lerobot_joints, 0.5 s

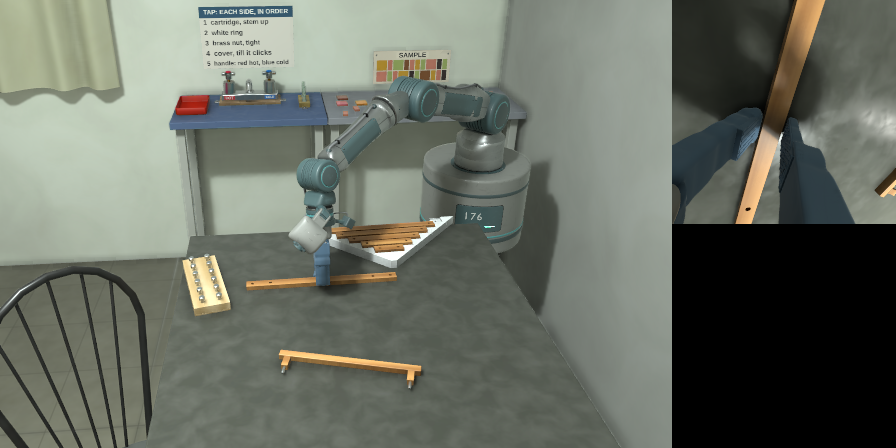R joints 37 66 44 13 60 36, 697 -444 767, 26 5 -96, 95 18 26, 26. Torso joints 51. Base. Camera 1966 -327 1584, -88 -6 -46, -7 100 0
{"j1.pos": 37.3, "j2.pos": 66.3, "j3.pos": 44.2, "j4.pos": 13.4, "j5.pos": 59.8, "j6.pos": 36.0, "grip.pos": 29, "t1.pos": 50.8, "forward.pos": 0.0, "left.pos": 0.0, "turn_left.pos": 0.0}

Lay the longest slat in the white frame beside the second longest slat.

{"j1.pos": 37.2, "j2.pos": 66.7, "j3.pos": 43.9, "j4.pos": 13.4, "j5.pos": 59.6, "j6.pos": 36.0, "grip.pos": 0, "t1.pos": 50.8, "forward.pos": 0.0, "left.pos": 0.0, "turn_left.pos": 0.0}
